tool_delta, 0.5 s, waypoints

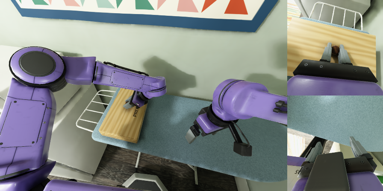R 213 391 157, 0 100 0, 95 0 30, 92. L -85 448 344, -64 75 15, 21 -1 98, 25. Base. Camera 1402, 0 74 67, 100 0 0

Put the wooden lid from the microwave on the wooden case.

R500500500 L500501500500500500475 B500500500
